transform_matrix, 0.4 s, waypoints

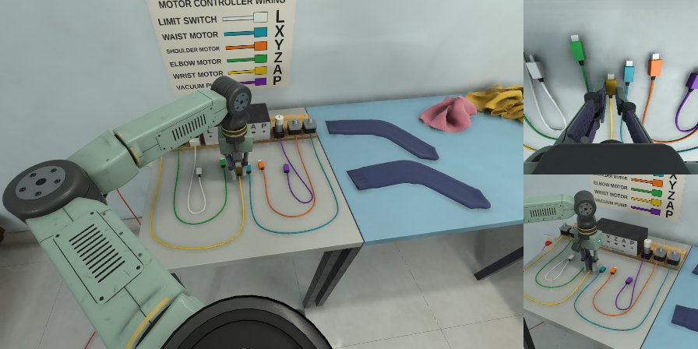R 735 -16 35, 0 0 -100, -2 -100 0, 15. Camera 233 -11 585, 65 -9 -75, -14 -99 0
matrix: 1.000 -0.019 -0.001 0.735 -0.019 -1.000 -0.004 -0.016 -0.001 0.004 -1.000 0.035; gripper: 0.015

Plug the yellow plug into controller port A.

matrix: 1.000 0.001 -0.004 0.810 0.001 -1.000 0.004 -0.064 -0.004 -0.004 -1.000 0.063; gripper: 0.000
